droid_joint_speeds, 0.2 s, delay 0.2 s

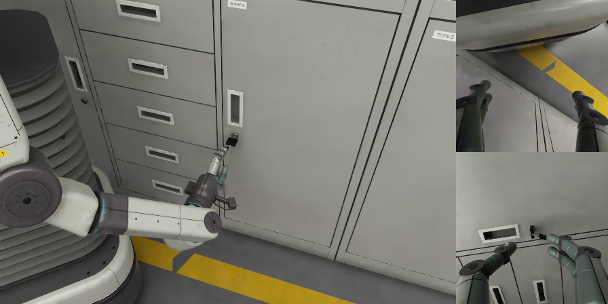R joints 10 15 -7 59 137 -57 50, 512 -162 457, 71 70 0, -8 7 -99, 48, tips 0 -33 146, 12 31 147, -12 32 147. L joints -34 10 -11 75 -4 -25 6, 8 330 258, 0 0 -100, -98 21 0, 126, tips 0 75 146, 12 -74 147, -12 -74 147. Torso joints 137. Camera 207 -847 1223, 30 65 -70, 90 -43 0

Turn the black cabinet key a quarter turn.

[-0.11, 0.06, 0.05, 0.07, 0.03, -0.05, 0.01, 0.50, 0.000, 0.000, 0.000, 0.000, 0.000, 0.000, 0.000, 0.000, 0.000, 0.00, 0.00, 0.00, 0.00, 0.00, 0.00, 0.00, 0.00, 0.000, 0.000, 0.000, 0.000, 0.000, 0.000, 0.000, 0.000, 0.000, 0.000]
